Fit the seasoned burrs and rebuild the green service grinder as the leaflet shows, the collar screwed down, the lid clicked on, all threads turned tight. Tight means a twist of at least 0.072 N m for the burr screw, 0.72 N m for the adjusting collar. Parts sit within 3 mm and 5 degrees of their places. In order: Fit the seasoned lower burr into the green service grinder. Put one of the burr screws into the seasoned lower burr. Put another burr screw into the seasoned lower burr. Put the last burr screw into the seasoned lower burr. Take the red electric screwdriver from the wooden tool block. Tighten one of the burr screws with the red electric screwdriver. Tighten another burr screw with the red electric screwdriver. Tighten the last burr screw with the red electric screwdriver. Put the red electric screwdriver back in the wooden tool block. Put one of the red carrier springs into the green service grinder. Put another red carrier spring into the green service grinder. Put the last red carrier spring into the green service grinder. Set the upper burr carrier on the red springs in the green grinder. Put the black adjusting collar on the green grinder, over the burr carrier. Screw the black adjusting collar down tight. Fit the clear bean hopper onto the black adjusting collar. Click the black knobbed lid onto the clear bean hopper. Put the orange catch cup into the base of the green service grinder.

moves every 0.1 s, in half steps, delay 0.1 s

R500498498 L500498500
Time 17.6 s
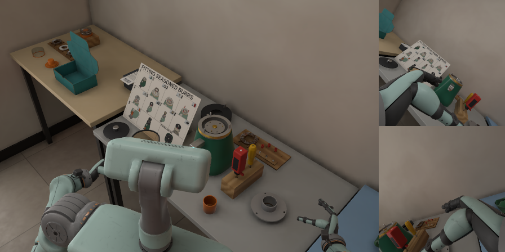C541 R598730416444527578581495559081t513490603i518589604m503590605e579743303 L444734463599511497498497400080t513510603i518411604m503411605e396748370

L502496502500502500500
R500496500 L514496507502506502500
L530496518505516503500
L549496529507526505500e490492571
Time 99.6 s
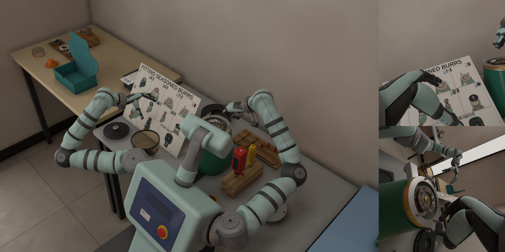C541 R546735536499590544405486528000t515529590i516546592m506537557e596740462 L458740556562579496449536422080t513510603i518411604m503411605e377764505

R452496468525478484500
R450504470525478484500
R455514473525478484500
R463520477525480487500
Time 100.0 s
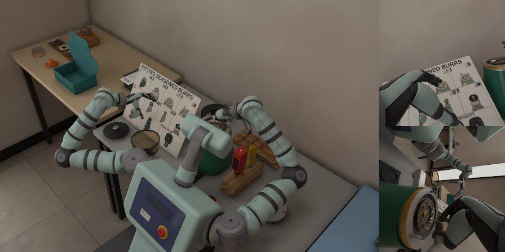C541 R535735530501579561401494510000t515529590i516546592m506537557e597743462 L458740556562579496449536422080t513510603i518411604m503411605e377764505

R477518485520484490500
R491508492
hold
hold
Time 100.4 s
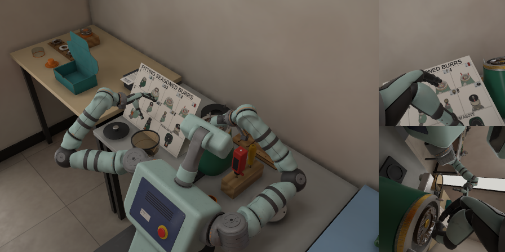C541 R531738528500572570400499501000t515529590i516546592m506537557e598748462 L458740556562579496449536422080t513510603i518411604m503411605e377764505

hold
E502492
E508469
E516440
E522419
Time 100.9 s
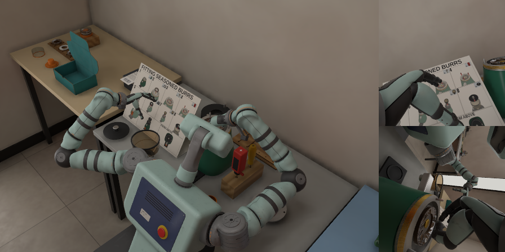C541 R531738528500572570400499501000t515529590i516546592m506537557e598748462 L458740556562579496449536422080t513510603i518411604m503411605e377764505

E522419
E516440
hold
hold
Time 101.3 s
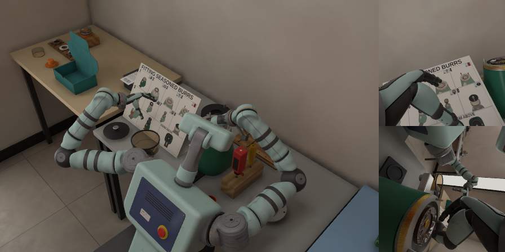C541 R531738528500572570400499501000t515529590i516546592m506537557e598748462 L458740556562579496449536422080t513510603i518411604m503411605e377764505

hold
hold
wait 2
R499502498
R501508497
